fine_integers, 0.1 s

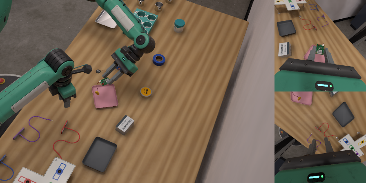R 541 -288 1012, 0 1 -100, 73 -69 0, 30. L 645 -76 921, -55 -57 -61, -72 69 1, 29. Camera 867 -995 2127, -6 59 -80, 97 22 9
54094,-28802,101226,-28813,-12410,-112,2996,64541,-7648,92145,8916,-20799,4292,2908

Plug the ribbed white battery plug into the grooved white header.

54047,-29871,101296,-28926,-12302,-42,2996,64779,-8047,91734,8932,-20820,4256,1461
